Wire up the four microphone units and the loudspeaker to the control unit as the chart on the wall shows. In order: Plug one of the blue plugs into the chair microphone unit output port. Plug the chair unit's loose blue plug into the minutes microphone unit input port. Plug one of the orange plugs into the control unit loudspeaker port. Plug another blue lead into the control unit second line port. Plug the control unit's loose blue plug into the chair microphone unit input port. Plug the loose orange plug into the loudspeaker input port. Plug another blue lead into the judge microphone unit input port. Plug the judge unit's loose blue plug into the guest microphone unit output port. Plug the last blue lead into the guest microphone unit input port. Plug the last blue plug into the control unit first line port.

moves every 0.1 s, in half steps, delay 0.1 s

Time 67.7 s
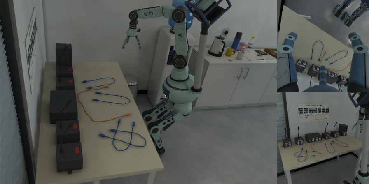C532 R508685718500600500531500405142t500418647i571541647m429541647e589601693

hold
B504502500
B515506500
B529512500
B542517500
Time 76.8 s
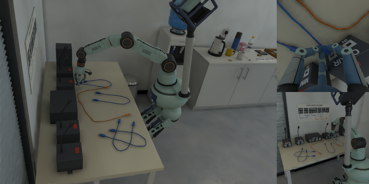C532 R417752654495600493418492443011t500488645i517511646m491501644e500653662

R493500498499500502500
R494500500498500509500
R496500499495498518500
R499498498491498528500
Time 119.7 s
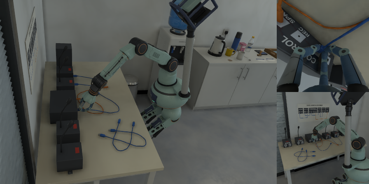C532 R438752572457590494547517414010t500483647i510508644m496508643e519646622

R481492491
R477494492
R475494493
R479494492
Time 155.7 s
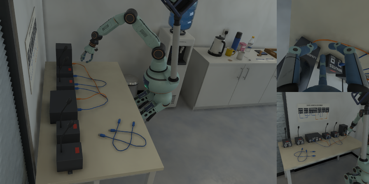C532 R412741734461592489537505407036t500474646i522513646m477513647e502628728

B500518500
B500520500
B500522500
B501524500
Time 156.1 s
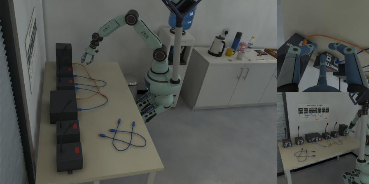C532 R414741727461592489537505407036t500474646i522513646m477513647e504628721

B501525500
B500527500
B500528500
B500529500
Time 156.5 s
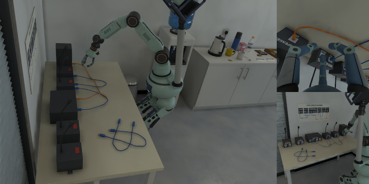C532 R418741715461592489537505407036t500474646i522513646m477513647e508628710

B500531500
B500532500
B500533500
B500534500
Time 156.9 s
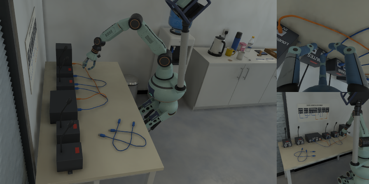C532 R422741702461592489537505407036t500474646i522513646m477513647e512628697

B501535500
B501536500
B500537500
B500537500
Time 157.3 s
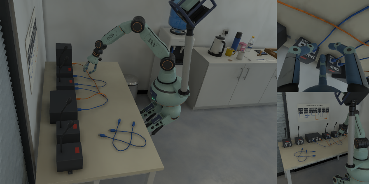C532 R427741686461592489537505407036t500474646i522513646m477513647e517628682

B500538500
B500539500
B500539500
B500539500
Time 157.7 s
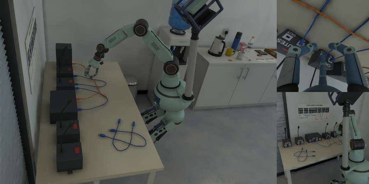C532 R432741670461592489537505407036t500474646i522513646m477513647e522628666

B501540500
B501541500
B500540500
B500540500
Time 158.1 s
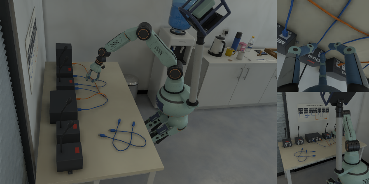C532 R438741653461592489537505407036t500474646i522513646m477513647e527628650

B500539500
B500540500
B500539500
B501539500
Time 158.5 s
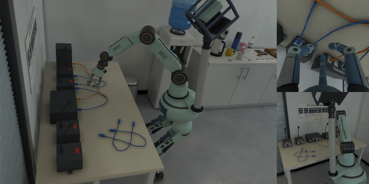C532 R443741639461592489537505407036t500474646i522513646m477513647e533628633

B501537500
B500536500
B500536500
B500536500
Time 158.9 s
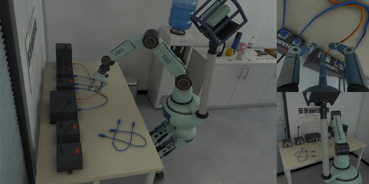C532 R448741621461592489537505407036t500474646i522513646m477513647e538628617

B500535500
B500534500
B500532500
B501531500
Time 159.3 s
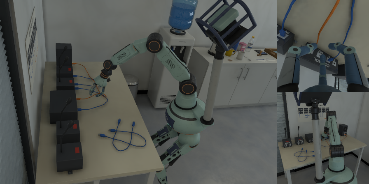C532 R453741606461592489537505407036t500474646i522513646m477513647e543628602

B501530500
B500529500
B500527500
B500525500
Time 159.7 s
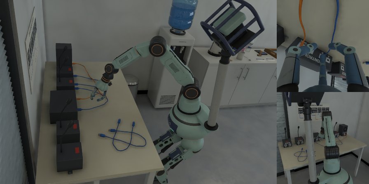C532 R457741594461592489537505407036t500474646i522513646m477513647e547628589

B500523500
B500522500
B500521500
B500519500
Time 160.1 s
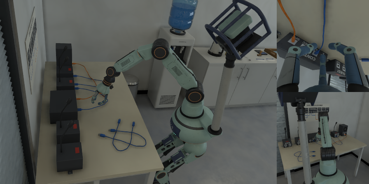C532 R460741584461592489537505407036t500474646i522513646m477513647e550628579

B500517500
B500515500
B500513500
B500512500
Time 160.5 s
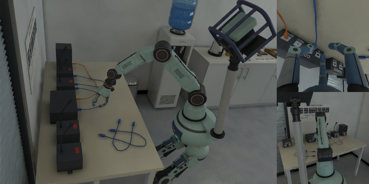C532 R463741577461592489537505407036t500474646i522513646m477513647e553628572

B500510500
B501507500
B501505500
B500503500
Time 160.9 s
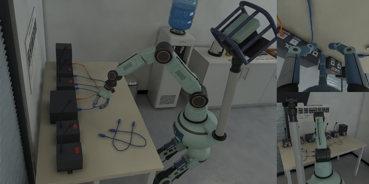C532 R464741573461592489537505407036t500474646i522513646m477513647e554628568

hold
hold
hold
hold
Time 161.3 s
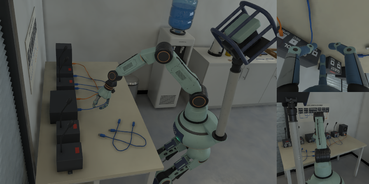C532 R464741573461592489537505407036t500474646i522513646m477513647e554628567

hold
R510502478499512498500
R522504454500528494500
R526504440499542490500
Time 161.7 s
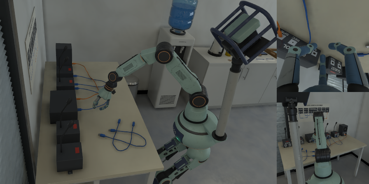C532 R466742570462592491531504405036t500474646i522513646m477513647e555627566

R526502438497552488500
R524502441496556487500
R524500439494558487500
R524498439493558490500
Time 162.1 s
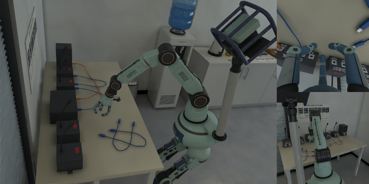C532 R471742556469595502493500400036t500474646i522513646m477513647e557626557

R524498439491558490500
R522500441491556490500
R522502441489556491500
R522506441488556493500
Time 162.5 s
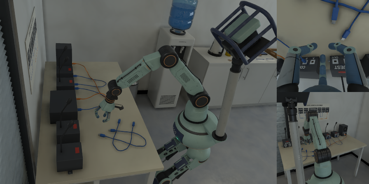C532 R477742543478597508451496413036t500474646i522513646m477513647e558626550

R521510444488556493500
R521516444488556493500
R522520446486556496500
R520524448485556500500
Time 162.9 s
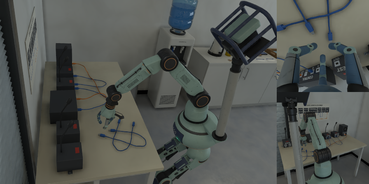C532 R481744532485599507423493437036t500474646i522513646m477513647e557628545

R521530452487554500500
R517532460489542499500
R515532464492530500500
R509522481496516501500
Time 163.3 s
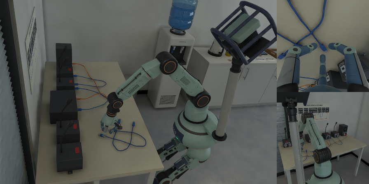C532 R486751520487599503404489475036t500474646i522513646m477513647e556631540

R504508493
R501502498
hold
hold
hold
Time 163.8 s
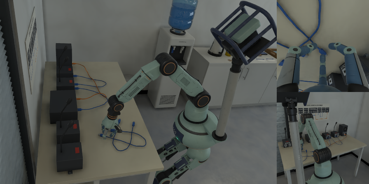C532 R487754518487599503403488479036t500474646i522513646m477513647e555632539

R489502514499502498500t500501500i499499500m503499499
R481508526499502496500t500506498i493495497m509495496
R478516531497502497500t500502499i498498499m503499499
R479522529499502496500t500507498i492495497m508495497
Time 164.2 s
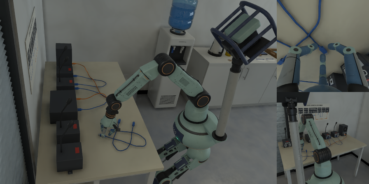C532 R484755522489599502403490480028t500477645i519511645m482510645e554633540

R483522522t500500501i500500501m500500501
R491520511t500505499i494497498m506497498
R497514503t500501502i500500503m500500503
R500510500t500502501m500500502
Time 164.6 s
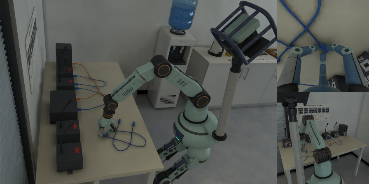C532 R481759526490600502402491481020t500480645i515509644m486508644e550638542

R500508500t500499500i501501501m499501501
R500506500t500503498i495497497m505498497
Rt500504498i493496496m506497496
R500504500t500507498i490495496m509495496
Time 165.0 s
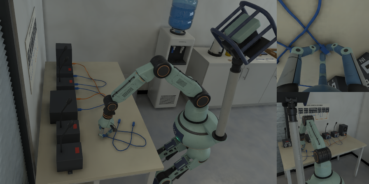C532 R481760526490600502402491481020t500481645i516509646m485508645e549638542

Rt500507498i490494495m509496497
Rt500507498i489493495m509497497
Rt500507497i488492493m509498496
Rt500508497i486491493m510498496
Rt500509496i486490492m511497495
R500500500i485490491m512497494
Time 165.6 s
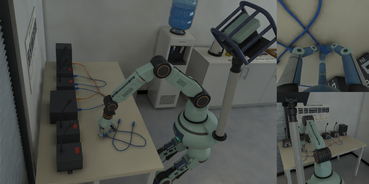C532 R481760526490600502402491481015t500484645i515509646m488505644e549638542

R500498500t500510495i484489490m513497493
R498494499t500511495i483490490m514494492
R499488498
R500482500
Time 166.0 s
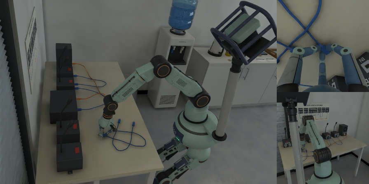C532 R481760526490600502402491481013t500485645i515510646m489503643e549638542

R501478502
R500474500t500510495i483488490m513498494
R500478500
R500486500
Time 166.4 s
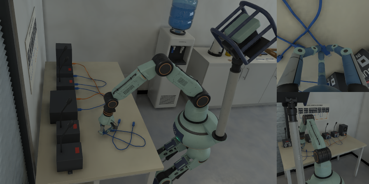C532 R481755526490599502402491481012t500486644i514511646m490500642e551635542

R500492500
hold
hold
hold
R499488482498498499500
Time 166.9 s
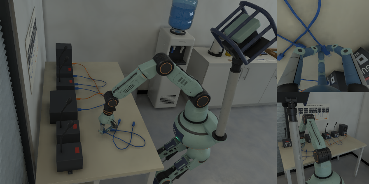C532 R481753526490599502402491481012t500486644i514511646m490500642e552634542

R498478459498494499500
R499480438500486500500
R500484423498480499500
R503492410498476499500
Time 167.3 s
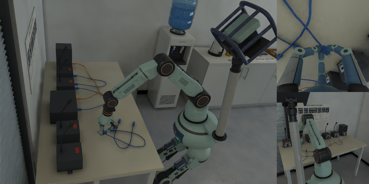C532 R481750518491600501403491476012t500486644i514511646m490500642e553634539

R504498405498476499500
R503502403498476499500
R501504404496476499500
R493508406495476497500
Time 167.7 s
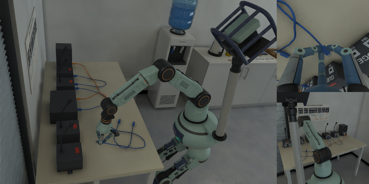C532 R481749499492600498408492461012t500486644i514511646m490500642e553639531

R486508408497476497500
R475510420498478499500
R465510437496482499500
R462508457498488499500
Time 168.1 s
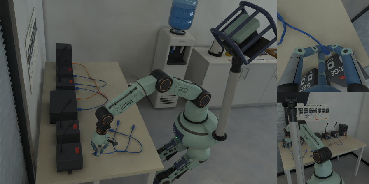C532 R478751477495600495418492443012t500486644i514511646m490500642e550652522

R466506475498494501500
R478504488
R489502497
hold
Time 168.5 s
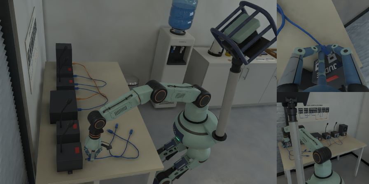C532 R471752470496600493421492439012t500486644i514511646m490500642e546665518

hold
hold
hold
R496500501500498500500
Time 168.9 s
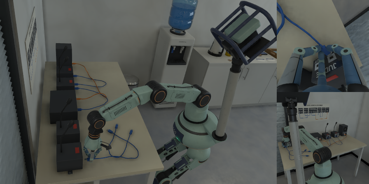C532 R471752470495600493421492439012t500486644i514511646m490500642e546666518

R492502502
R490502501
R491500498
R491500496
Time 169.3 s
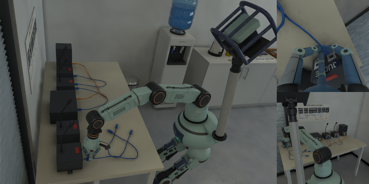C532 R469752470496600493422492438012t500486644i514511646m490500642e545668518

R491500496
R491500496499500504500
R491502496498500509500i483487490m511503495
R493502498494498516500
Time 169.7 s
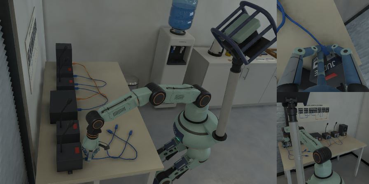C532 R468752470493599492422489439012t500486644i513511645m491496642e545669518

R494500500491498528500t500511495i484486490m511505496
R494498500491500532500
R494496500491500534500
R492498500491500534500i484487490m511506496
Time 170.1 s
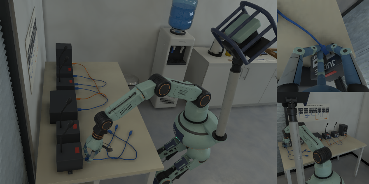C532 R468753470474596487426471440012t500484645i514509646m492496641e549655520

R491496498491500532500
R493496496494498521500t500514493i483489490m510507497
hold
R493498498499500502500i480490488m507507499
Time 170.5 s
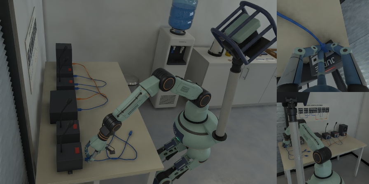C532 R467752470458589482432456441012t500485645i517508646m493496640e553647521

hold
hold
Rm506508500
hold
hold
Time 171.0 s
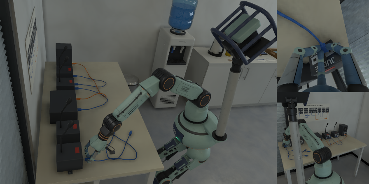C532 R467752470457589482433456441011t500485645i517507646m493496640e553646521

R498498499504500486500t501513493i479491488
R502498499509500472500
R504500501509500466500
R509500502508500464500t501508495i484488490m505508500
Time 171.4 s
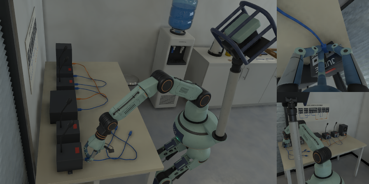C532 R468752470470594486427467439010t500488644i515512646m492498641e551649521

R511500501510500464500t501505497i486487491m504508501
R509500502509500466500t501507496i484485489m506507500
R504500501506500479500t501509495i482484487m508506499
R502500501502500493500t501510495i481484487
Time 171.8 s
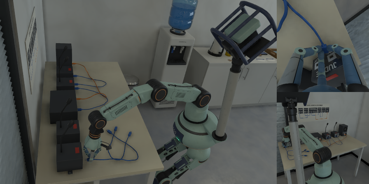C532 R470752470492599492422489438010t500488644i515512646m492498641e546663519

Rt501507496i484486490m505508501
Rt501505497i487488492m502510502
Rt501505497
Rt501505497i485486490m502510502
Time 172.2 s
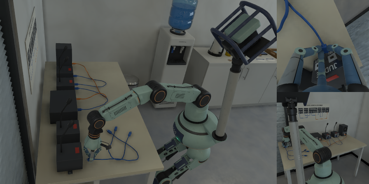C532 R471752471495600493422492438010t500487644i515512646m492498641e545666518

Rt501505497
hold
R502500501
R517504510502500501500
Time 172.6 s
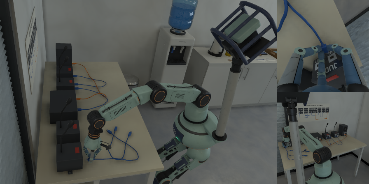C532 R471752471495600493422492438011t500487644i515511646m491500642e545665518

R533510520503500503500
R542512523504498505500
R542512523506498505500t501507497i482486489m506507500
R542512523505500503500t501508496i481485487m508506499
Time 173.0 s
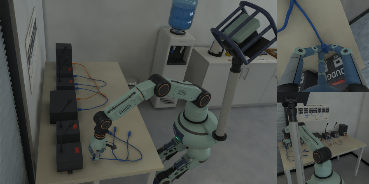C532 R478755475492600495423491437011t500487644i515511646m491500642e549656520

R540512522503500503500t501505498i484487490m504508501
R524514512t501505497i485488490m505508500
R507518504502500501500t501504498i489491494m503506501
R500516500t500501499i496497498m501502500
